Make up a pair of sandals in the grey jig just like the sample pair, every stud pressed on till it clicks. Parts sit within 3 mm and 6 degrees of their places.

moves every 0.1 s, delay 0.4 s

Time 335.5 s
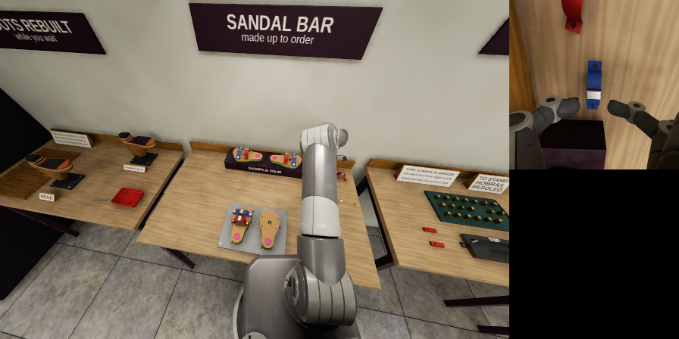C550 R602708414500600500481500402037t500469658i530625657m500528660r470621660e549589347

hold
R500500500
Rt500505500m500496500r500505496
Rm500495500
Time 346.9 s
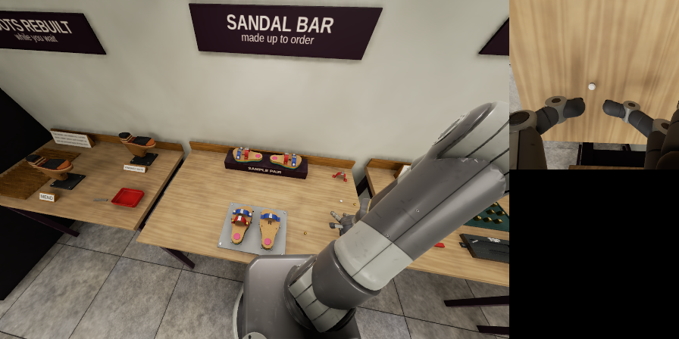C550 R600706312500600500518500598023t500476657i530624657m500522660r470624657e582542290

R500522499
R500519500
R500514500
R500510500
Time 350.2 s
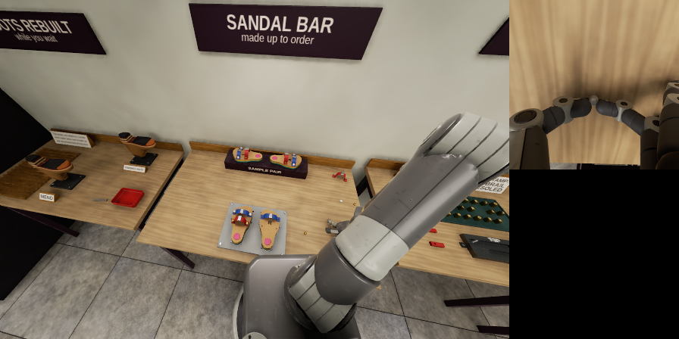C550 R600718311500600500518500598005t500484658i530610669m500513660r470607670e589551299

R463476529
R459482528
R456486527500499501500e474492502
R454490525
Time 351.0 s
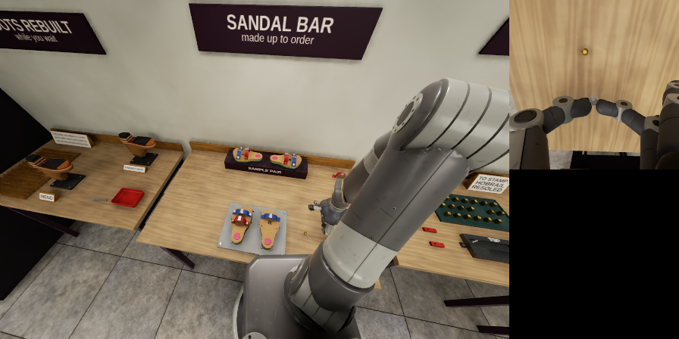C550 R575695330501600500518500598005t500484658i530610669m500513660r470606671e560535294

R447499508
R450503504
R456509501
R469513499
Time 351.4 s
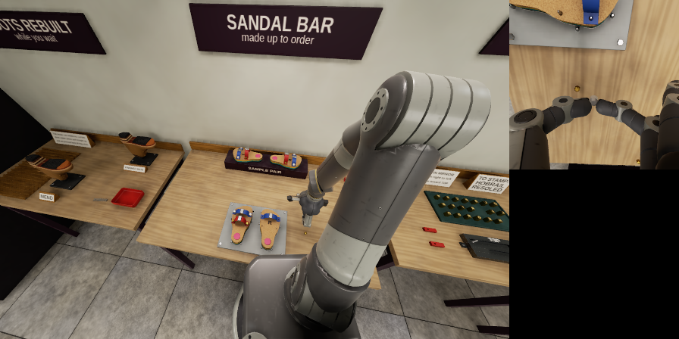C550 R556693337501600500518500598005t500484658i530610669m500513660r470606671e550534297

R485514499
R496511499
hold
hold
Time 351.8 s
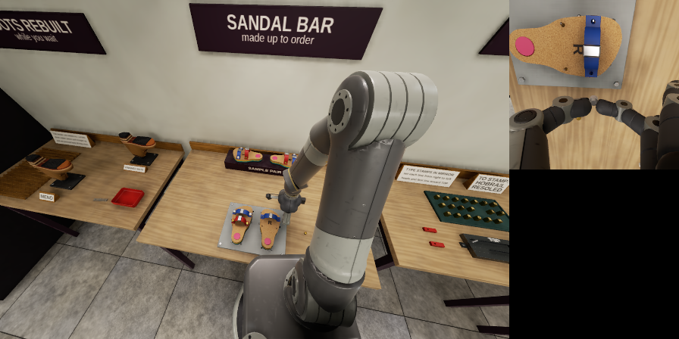C549 R534695339501600500518500598005t500484658i530610669m500513660r470606671e539535300

hold
R500506501
R501512501500499500500
R500513500
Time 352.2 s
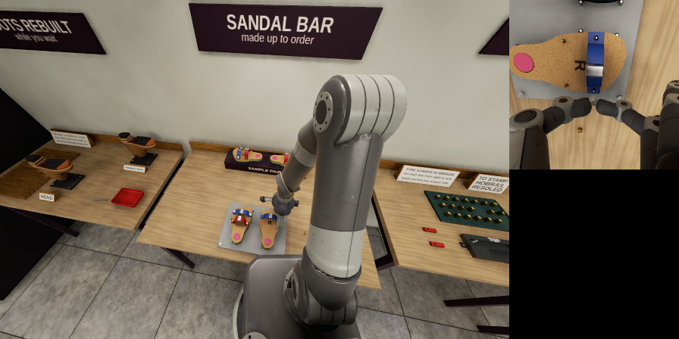C550 R530699339500600500518500598005t500484658i530610669m500513660r470606671e536537305

R500510500
R500508500
R500507500
R500506500
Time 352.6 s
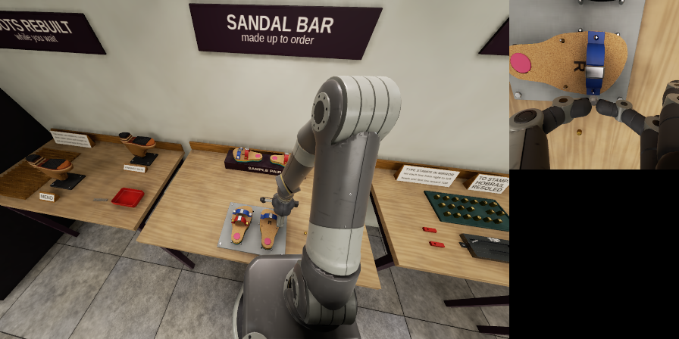C550 R530702339500600500517500599005t500484658i530610669m500513660r470606671e536539308

R500505500
R500503500
R500501500
hold
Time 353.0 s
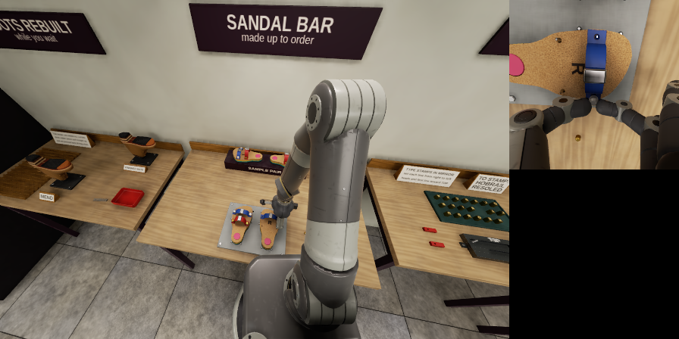C550 R530706339500600500517500599005t500484658i530610669m500513660r470606671e535542312

hold
Rt500501500i500502499m500498499
Rt500500501i500501500m500499500
Rt500498500m500502500
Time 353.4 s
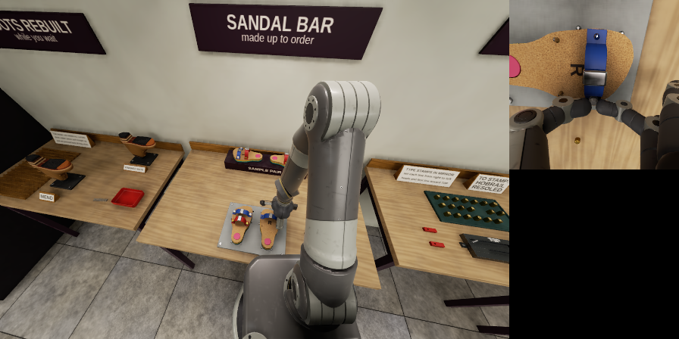C550 R530707339500600500517500599005t500484658i530610669m500513660r470606671e535543313

Rt500497500m500504500
Rt500496499i500502498m500505500r500503498
Ri500508494r500511493
Ri500507495r500514490
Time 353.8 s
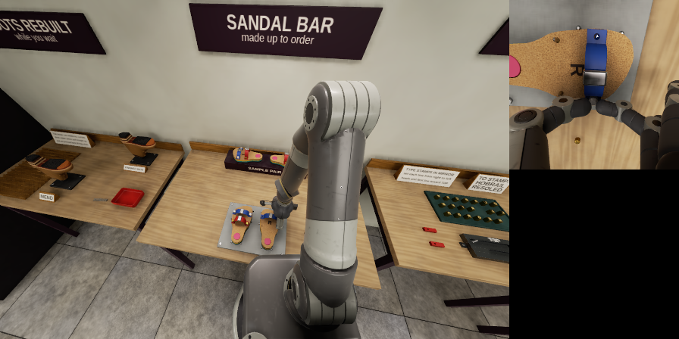C550 R530707339500600500517500599005t500484659i530611668m500512660r470606671e535543313

Ri500513490r500513490
R500498500i500509492r500509493
R500495500i500505495
R500494500t500505501i500505495m500495500r500503497
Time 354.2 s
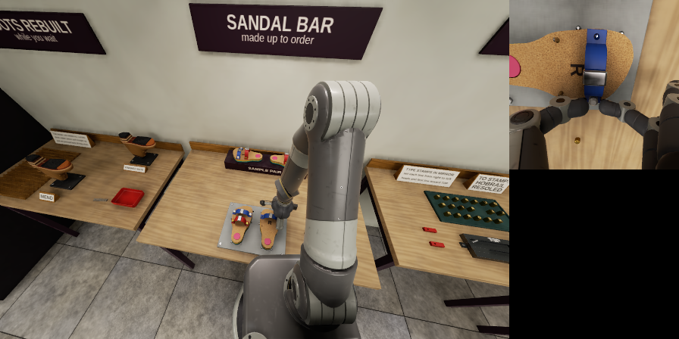C550 R530707339500600500517500599013t500480658i530612668m500517660r470612667e535543313

hold
Rt500505500i500507494m500495500
R500500500t500505500m500495500
Rm500495500
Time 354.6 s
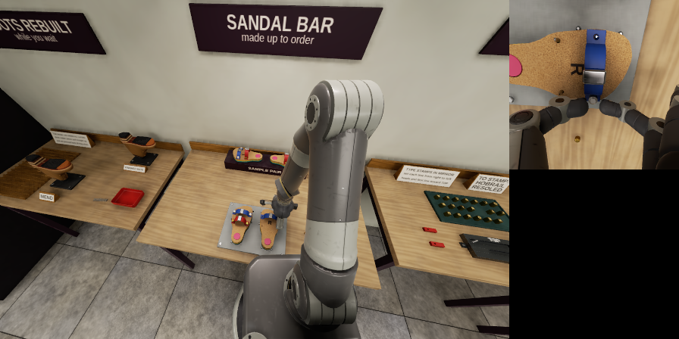C550 R530706339500600500517500599014t500480658i530618663m500517660r470624658e535542312

Rt500504500m500495500
R500502500t500504500
R500506500t500501499m500498499r500505496
R500509499t500502498i500498501m500496498r500502498
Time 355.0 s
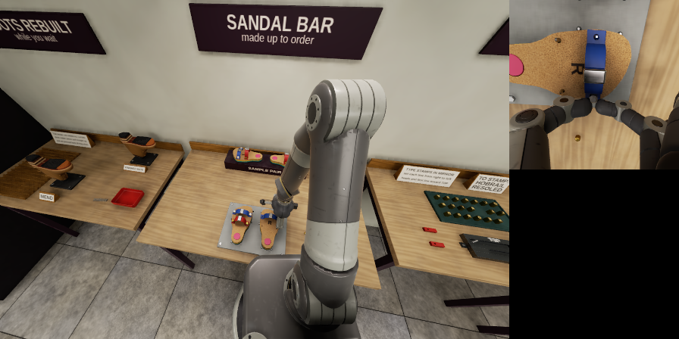C550 R530705339500600500517500599002t500486658i530622659m500511660r470619662e535541311

R500512499t500502499i500496503m500495498r500499500
R500515498i500495504r500497503
R500517498i500497502r500498502
R501518498i500499501r500499501
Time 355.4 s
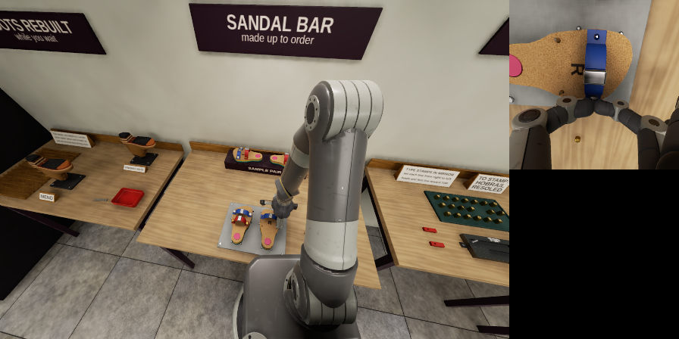C549 R530706339500600500517500599000t500489657i530623658m500508660r470620661e535542313

hold
Rr500498501
hold
hold
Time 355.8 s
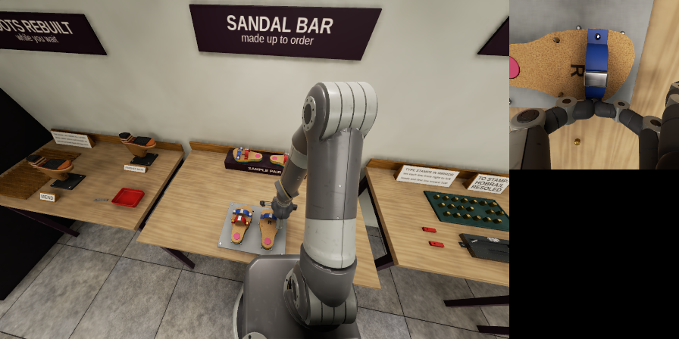C549 R530708340500600501517499599000t500489653i530613667m500508656r470616664e535543315

R500513499r500496503
R500508499t500501503m500495503r500495503
R500502500t500499504i500502498m500499504r500499500
R501495501t500494504i500505496m500505504r500509493
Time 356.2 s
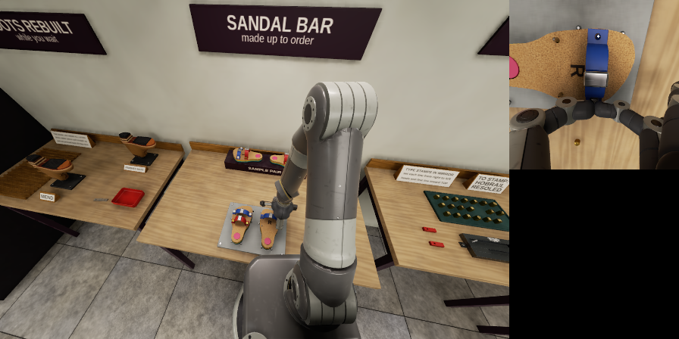C549 R530708340500600501517499599000t500489653i530614666m500509655r470613666e535543315

R503490502t500487503i500509492m500515503r500515489
R506488504t500488501i500511491
R518492512i500509492r500507494
R531498521i500505496r500502498
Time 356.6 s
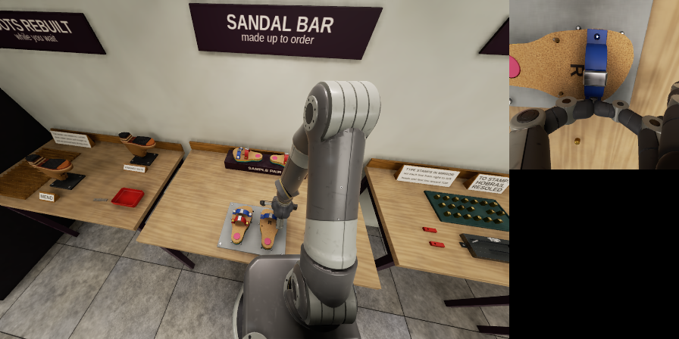C550 R530707339500600500517500599000t500488656i530614666m500508658r470610668e535543313

R540500525i500504496r500501499
R545500523i500502498
R548500517
R549500512
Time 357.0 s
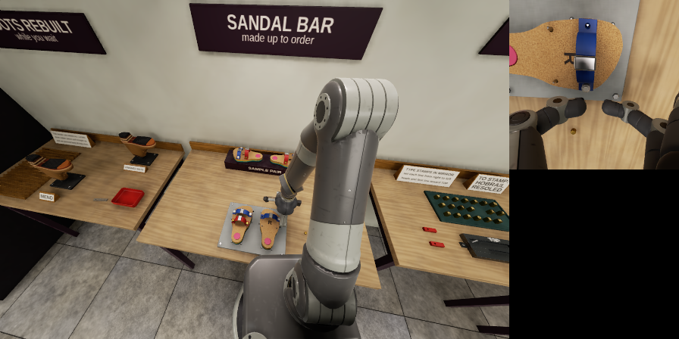C549 R536703343500600500517500599022t500477658i530622659m500521660r470624658e539540310

R550500509e532505496
R550500507e532506495
R550500510e529508497
R549500514e527510499
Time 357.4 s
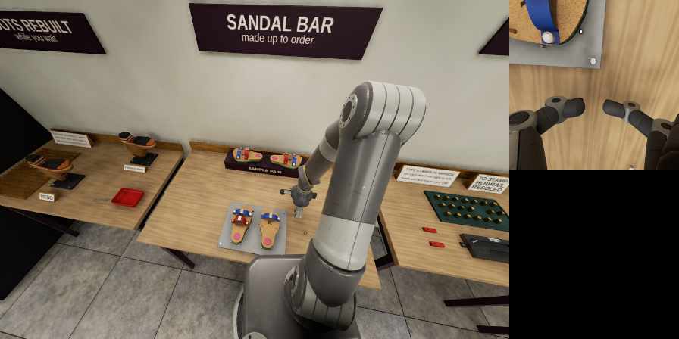C550 R555703352500600500517500599024t500475657i530624657m500522660r470625657e552543312

R549501515500501499500e526511500
R549500516
R548500517
R547500517
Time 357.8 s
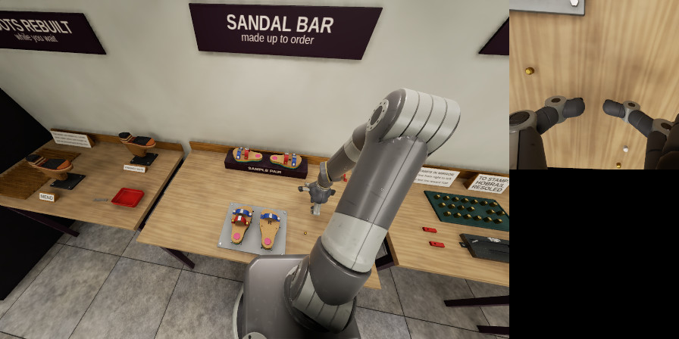C550 R578703356500600500517500599024t500475657i530624657m500522660r470625657e566546310

R548500517
R548500517
R544501515
R537503513
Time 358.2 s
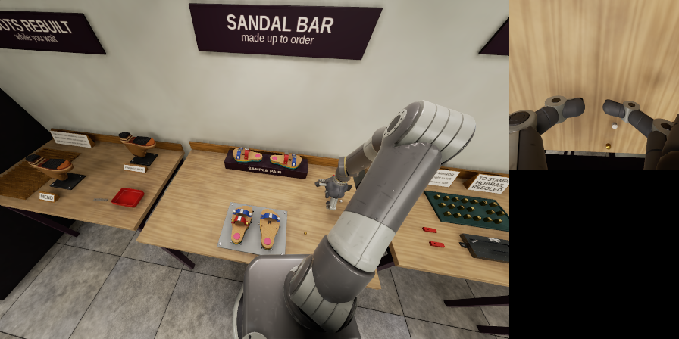C550 R599703363500600500518500598024t500475657i530624657m500522660r470625657e578552310

R525505509
R513506505
R505504502
R501502500
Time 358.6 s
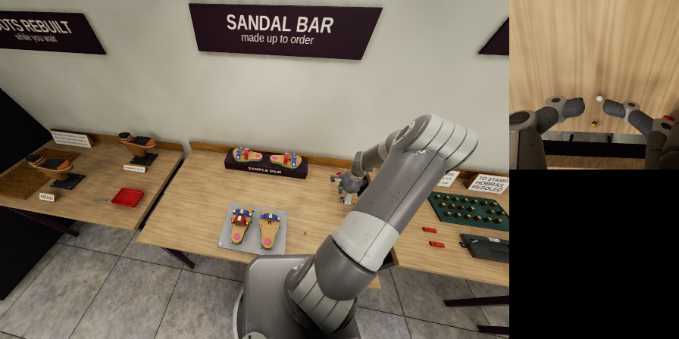C550 R619704370500600499518501598024t500475657i530624657m500522660r470625657e588560311

hold
hold
R500504500
R500510500
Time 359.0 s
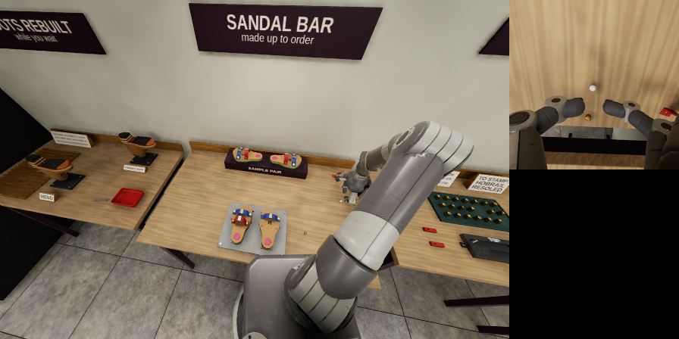C550 R625706372500600500518500598024t500475657i530624657m500522660r470625657e592565313

R500516500
R499521500
R499521500
R500519500
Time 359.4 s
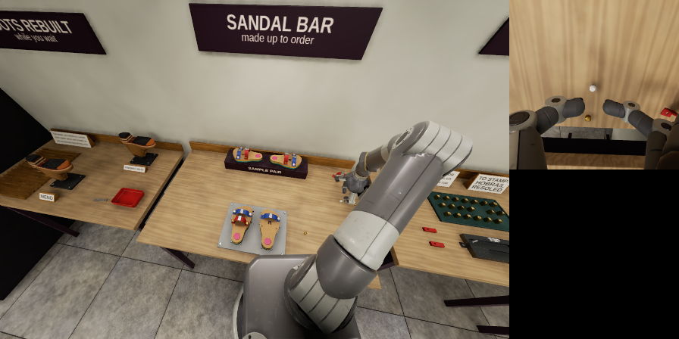C550 R625708372500600500518500598024t500475657i530624657m500522660r470625657e592566314

R500515500501500500500
R500511500
R500505500
hold
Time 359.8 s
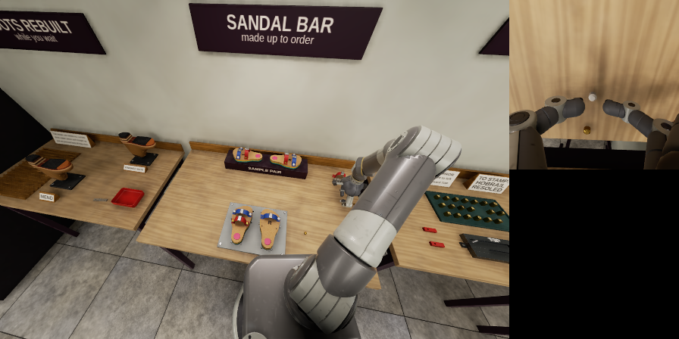C550 R625716372500600500518500598024t500475657i530624657m500522660r470625657e593570316

hold
Rt500505500m500496500
Rm500495500
Rt500505500m500495500
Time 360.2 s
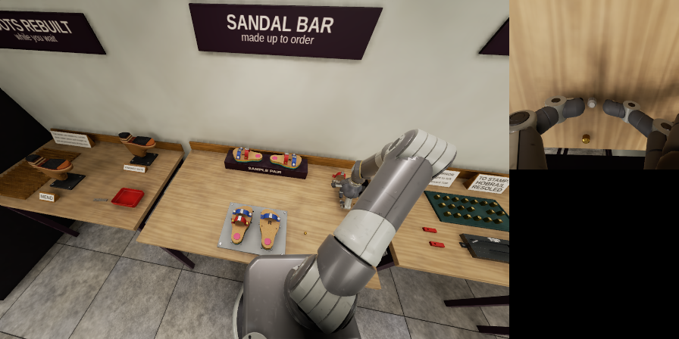C550 R625720372500600500518500598024t500475657i530624657m500522660r470625657e595573317

Rt500504500m500495500
Rm500495500
Rt500503500m500495500
Rt500503500m500495500
Rt500504500m500495500
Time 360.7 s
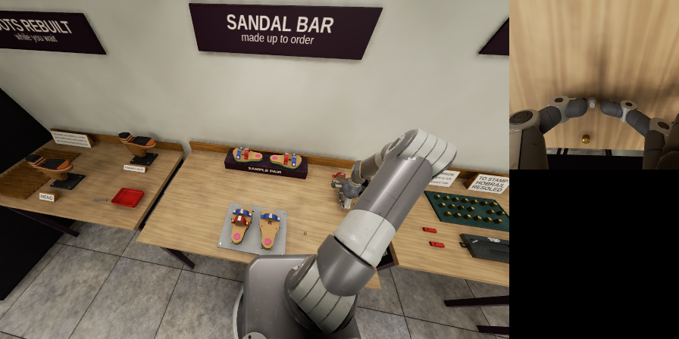C550 R625720372500600500518499598015t500479657i530624657m500518660r470625657e595573317

Rt500504500m500495500
Rt500501499i500499501m500497498r500499501
Rt500501498i500493506m500496497r500494505
Rr500493506
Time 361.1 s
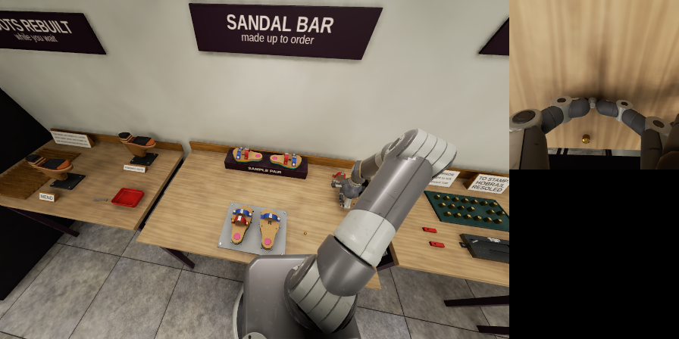C550 R625719372500600500518499598006t500483658i530624657m500512660r470625657e595573317

Ri500492506r500493506
Ri500492506r500492506
Ri500492506r500493505
R500499500i500492505
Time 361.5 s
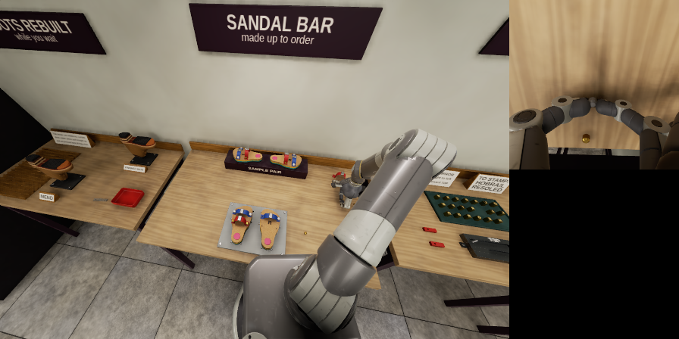C550 R625719372500600500518499598006t500483658i530623658m500512661r470623658e595573317

R500495500r500495503
R499489500i500496502r500495503
R496479499i500497502r500495503
R491471498
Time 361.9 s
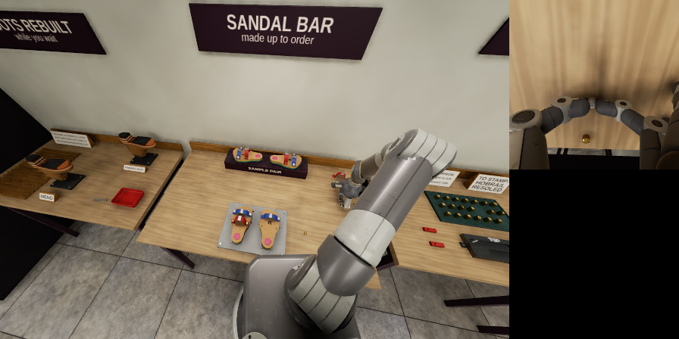C550 R625719372500600500518500598006t500482658i530613666m500512660r470614666e595573317

R479466495r500497502
R467466491
R459471489
R455477489
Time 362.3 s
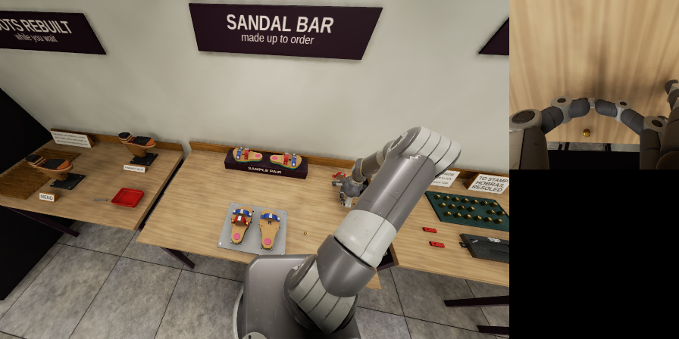C550 R624714372500600501518499598006t500482658i530607670m500512660r470608669e593569316

R452482489
R451485488
R450488487
R449491488e477484491
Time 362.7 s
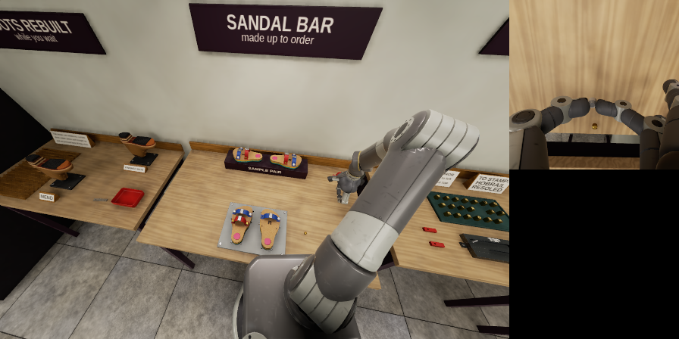C550 R611700369501600501518499598006t500482658i530605671m500512660r470605671e583555310

R449494488
R450495487
R449497488
R448499490
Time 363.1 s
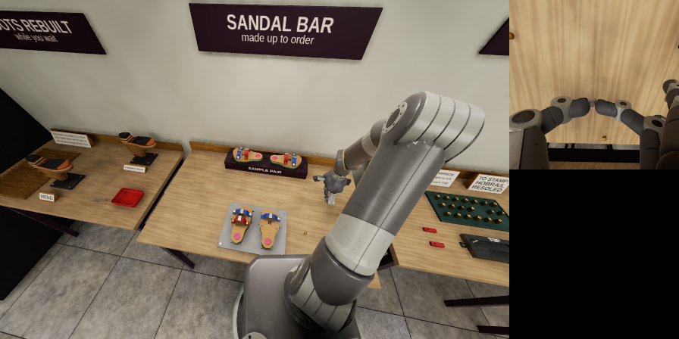C550 R590693363501600501518499598006t500482658i530605671m500512660r470605671e570545306

R448500493t500503498m500496498
R447500496
R447500498
R448500499
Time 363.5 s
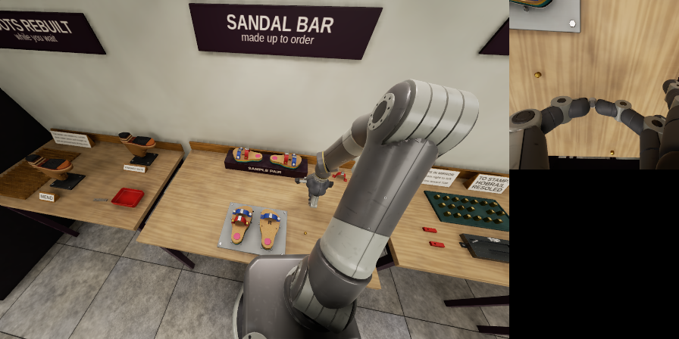C550 R567691358501600501518499598006t500482658i530605671m500512660r470605671e559539303

R448500497
R449500492
R451502485
R454505479500499501500
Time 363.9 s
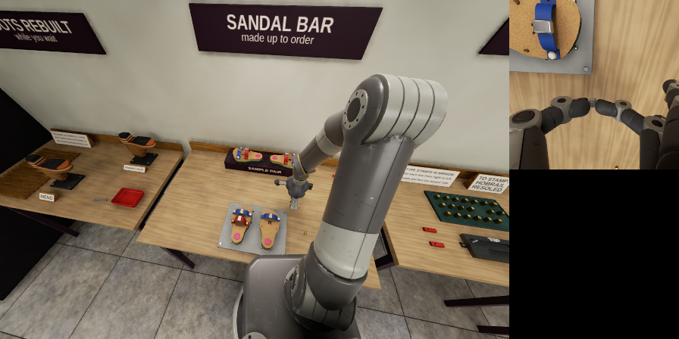C550 R544691356501600501518499598006t500482658i530605671m500512660r470605671e548537304

R462510476
R472514478
R484516486
R494514495
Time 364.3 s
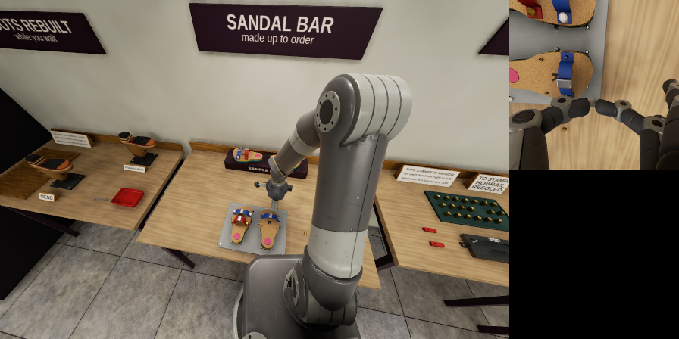C550 R521691352501600501518499598006t500482658i530605671m500512660r470605671e536537304

R499507499
hold
hold
hold
